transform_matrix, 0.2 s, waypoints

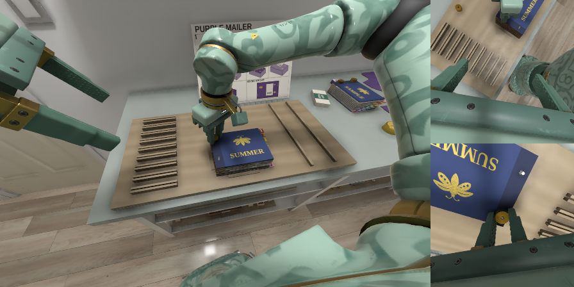R 465 -126 85, 1 3 -100, -41 91 2, 22. L 415 68 267, 8 -46 -88, -99 -17 0, 110. Base. Head -21 51. Camera 203 -27 402, 58 -22 -78, -36 -93 0
right matrix: -0.912 -0.410 0.010 0.465 -0.410 0.912 0.030 -0.126 -0.021 0.024 -0.999 0.085; gripper: 0.022
left matrix: 0.150 -0.985 0.081 0.415 -0.871 -0.171 -0.460 0.068 0.467 -0.002 -0.884 0.267; gripper: 0.110
base: 0.000 0.000 0.000
head: -0.366 0.894

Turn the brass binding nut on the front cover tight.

right matrix: -0.936 -0.352 0.011 0.465 -0.352 0.936 0.029 -0.126 -0.021 0.023 -1.000 0.085; gripper: 0.000
left matrix: 0.150 -0.985 0.081 0.415 -0.871 -0.171 -0.460 0.068 0.467 -0.002 -0.884 0.266
